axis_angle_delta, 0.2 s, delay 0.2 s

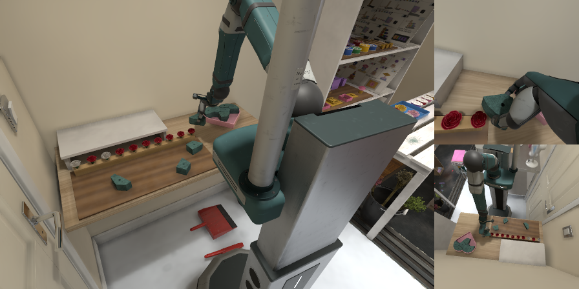R 594 58 130, 11 31 -94, 93 -36 -1, 33, tips 16 13 124, 16 79 125, 6 43 70. Base. Camera -331 417 734, 70 -36 -61, -41 -91 6

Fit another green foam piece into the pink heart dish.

position: 8.4 -10.2 -0.5; rotation: -0.01 -0.01 -1.00 9.7; gripper: 3.0; thumb: 0.0 0.2 0.0; index: 0.0 -0.2 0.0; middle: 0.0 0.0 0.1
